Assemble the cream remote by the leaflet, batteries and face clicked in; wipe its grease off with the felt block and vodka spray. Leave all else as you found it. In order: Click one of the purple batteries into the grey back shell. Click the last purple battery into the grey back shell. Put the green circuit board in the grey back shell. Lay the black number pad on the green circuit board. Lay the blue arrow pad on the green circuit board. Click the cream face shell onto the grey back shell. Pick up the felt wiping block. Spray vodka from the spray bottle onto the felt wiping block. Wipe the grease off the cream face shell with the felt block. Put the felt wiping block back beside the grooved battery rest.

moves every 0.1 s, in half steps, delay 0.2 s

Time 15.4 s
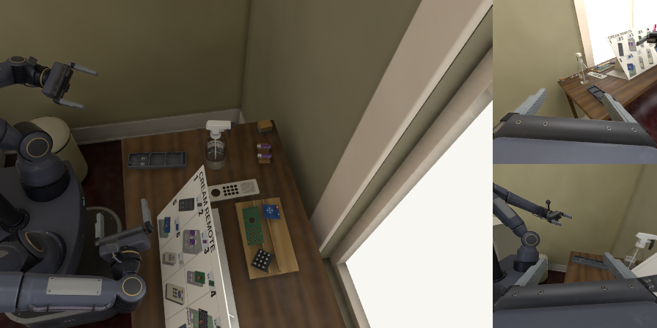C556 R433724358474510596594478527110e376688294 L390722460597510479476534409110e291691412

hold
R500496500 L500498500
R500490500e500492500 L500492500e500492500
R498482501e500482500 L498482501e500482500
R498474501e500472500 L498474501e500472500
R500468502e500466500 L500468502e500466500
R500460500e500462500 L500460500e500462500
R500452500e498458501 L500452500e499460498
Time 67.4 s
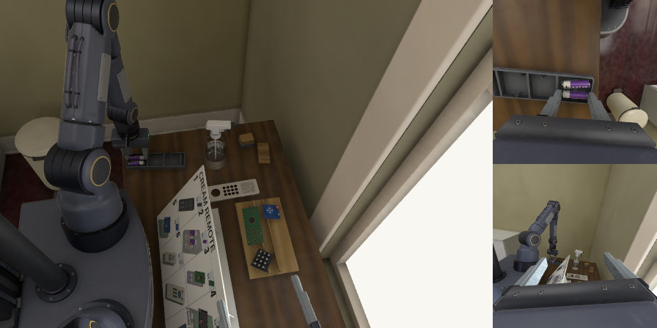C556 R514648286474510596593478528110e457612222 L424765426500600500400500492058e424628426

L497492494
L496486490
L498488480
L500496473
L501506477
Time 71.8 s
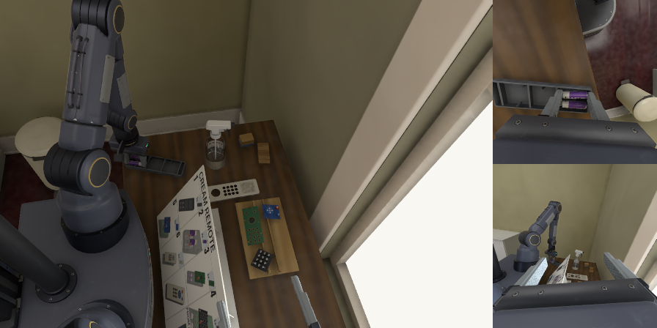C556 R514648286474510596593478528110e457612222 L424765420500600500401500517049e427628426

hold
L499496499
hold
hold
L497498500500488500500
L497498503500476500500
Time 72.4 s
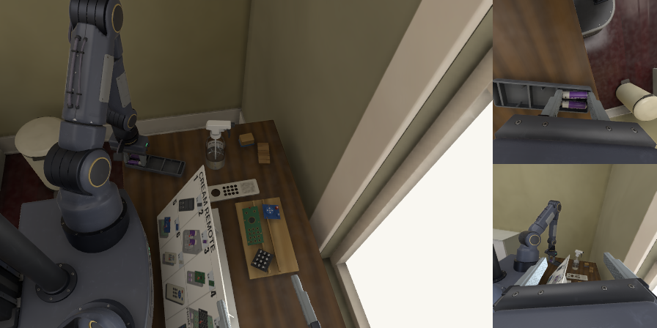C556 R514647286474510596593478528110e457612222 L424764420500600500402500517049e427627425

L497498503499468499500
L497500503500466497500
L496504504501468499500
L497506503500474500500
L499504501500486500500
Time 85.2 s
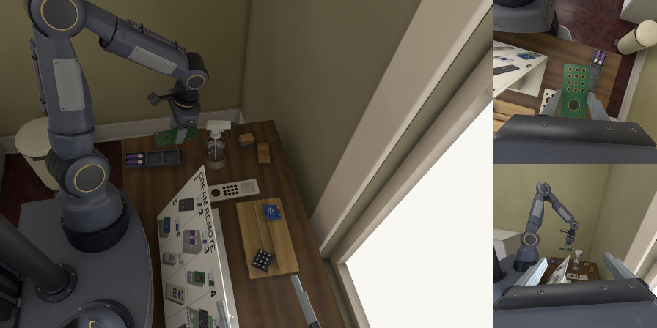C556 R514648286474510596593478528110e457612222 L459716412475597495468496595049e419606398

L456604502503518500500
L467610500503514500500
L477610499503510500500e571556568
L486608499501506499500
L490592498501504499500
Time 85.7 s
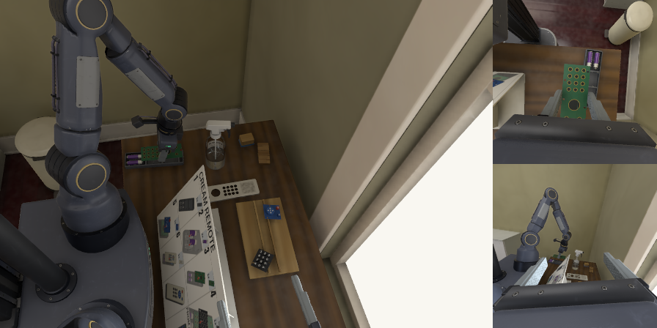C556 R514648286474510596594478528110e457612222 L449743413473596502485493599049e431615411

L494568500
L497538500
L499514499
hold
hold
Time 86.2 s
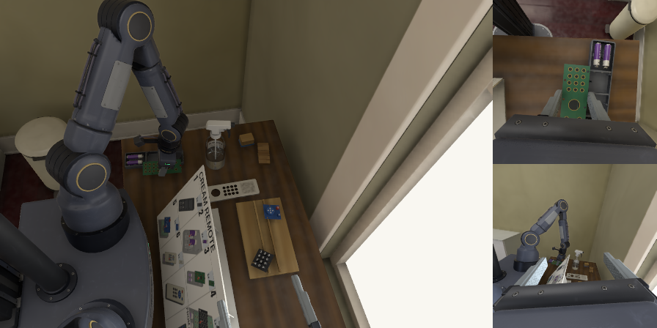C556 R514648286474510596593478528110e457612222 L447758413474596503486493599049e444626419

hold
L496502517497500500500
L494504535496500498500
L492508556493500498500
L489510565490502498500
L490516558
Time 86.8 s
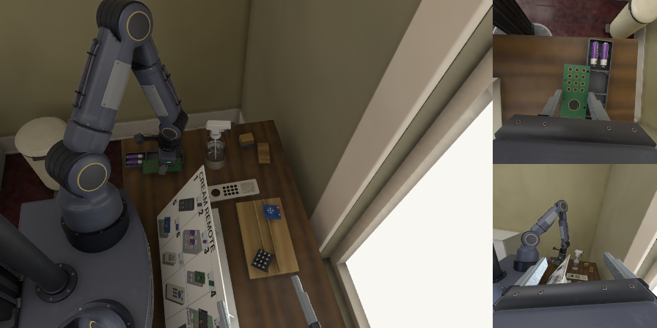C556 R514648286474510596593478528110e457612222 L447759417474597501486495599049e440627421

L494518538496500498500
L498518515
L497516503
L497510500
hold
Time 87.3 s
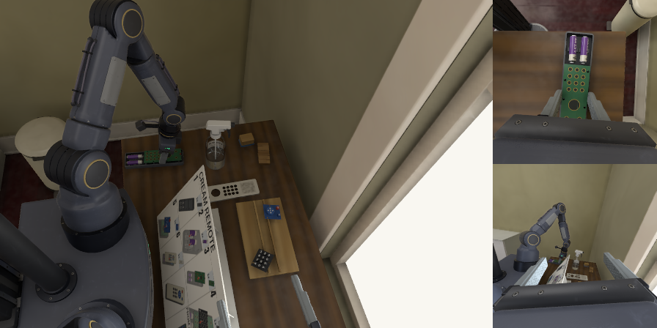C556 R514648286474510596593478528110e457612222 L446763428475597496487500599049e437632427

hold
L499500499500500500510
L499500499500500500507
hold
hold
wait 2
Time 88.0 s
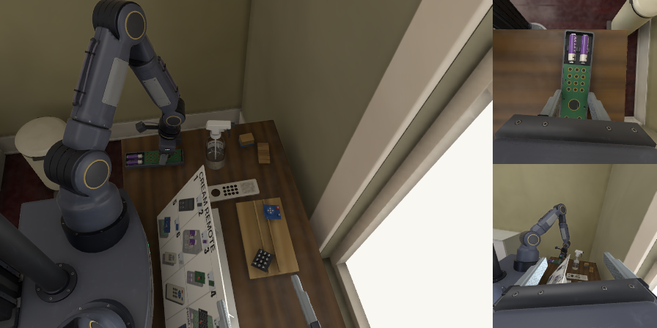C556 R514648286474510596593478528110e457612222 L446764428475597497487500599059e437633427

L500496500
L500486500
L500468500
L500442497
L503418497500498500500
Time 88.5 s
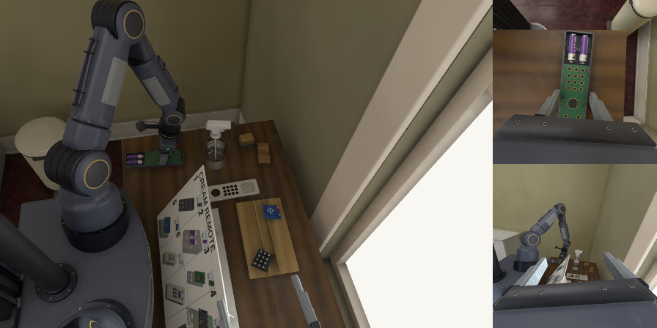C556 R514648286474510596593478528110e457612222 L446761428475597497487500599056e436630426

L510402493499496499500
L519394491499496499500
L528394486497494500500
L539396480497490500500
L555404474497486500500
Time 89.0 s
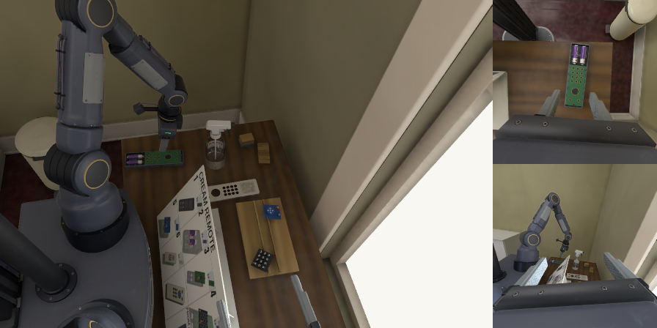C556 R513648286474510596593478528110e457612222 L450737426476597495484501599056e424615412

L567416466497484500500
L578434458496482498500
L587450450496478496500
L590468442496476496500e529512514
L592484435496476498500
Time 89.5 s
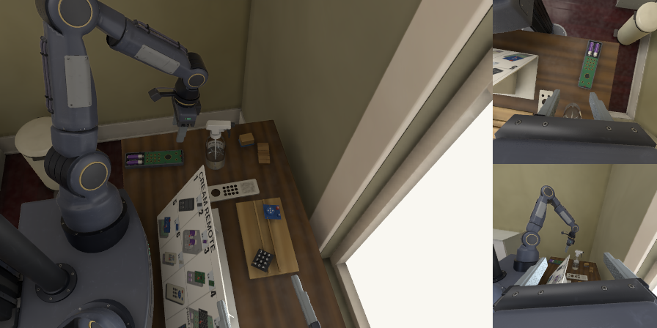C556 R514648286474510596593478528110e457612222 L470716415479597489467504594056e423610405

L591498430494476497500
L587510429496474496500
L584518423497474494500
L578526423497476494500
L574532421496476496500
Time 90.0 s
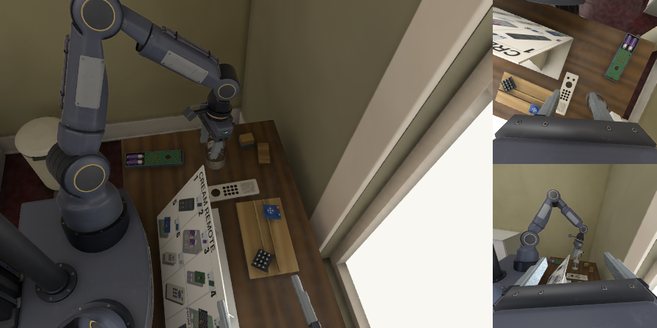C556 R514648286474510596593478528110e457612222 L491717399484597482449507586056e436615409

L569538421496476496500
L566544415497476494500
L560546415497476494500
L556548413497476494500e570532482
L552550414497478494500e569534477
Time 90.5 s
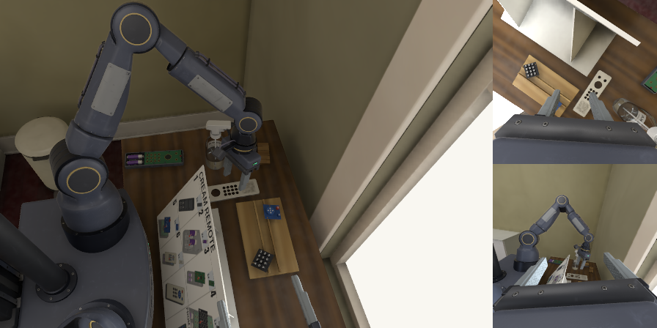C556 R514648286474510596594478528110e457612222 L511729375493597477431512571056e455622407

L548554413497478494500
L543554414499478496500
L539558413499478496500
L536560415499480496500
L530562418500482494500
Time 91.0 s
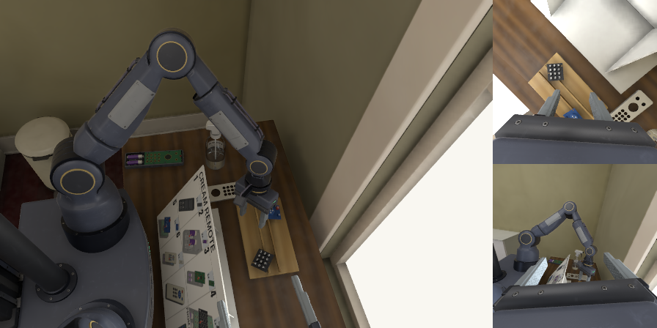C556 R514648286474510596594478528110e457611222 L522742355500597475420515558056e473631397

L524558426500484494500
L517548444499488496500
L510536464497492497500
L505516487499496499500
L500504497
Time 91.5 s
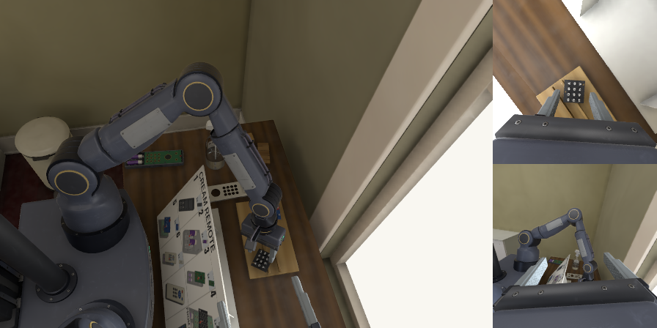C556 R514648286474510596594478528110e457611222 L528756338506597475413517547056e485639383

hold
hold
L500514506501500499487
L504528510
L502534509
L501528504499500499500
